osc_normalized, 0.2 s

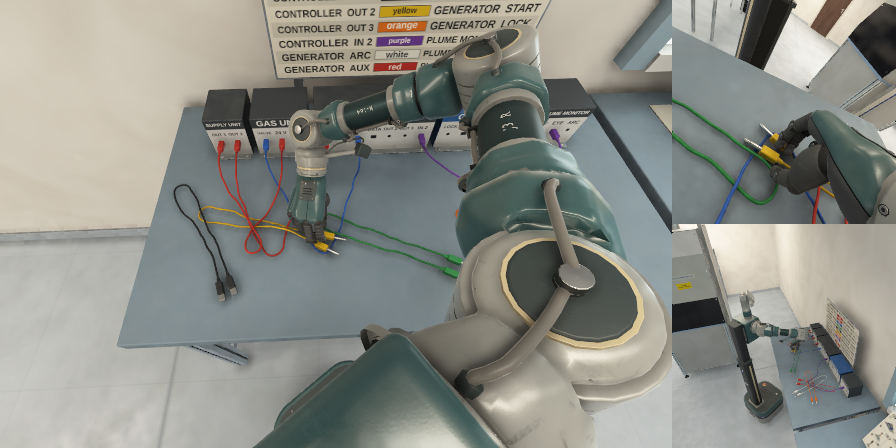R 391 -220 823, -12 -3 -99, -64 77 6, 21, tips 15 28 124, 24 65 125, 6 63 124, -10 40 66, -21 39 60. Base. Head -37 60. Camera 104 -44 1440, 39 -30 -87, -61 -79 0

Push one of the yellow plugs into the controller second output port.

[-0.001, -0.002, 0.023, 0.000, 0.000, 0.000, 0.41, 0.000, 0.000, 0.000, -0.004, 0.007, 0.002, 0.001, 0.007, 0.002, 0.000, 0.000, 0.000, 0.000, 0.000, 0.000, 0.000, 0.000, 0.000, 0.000, 0.000]
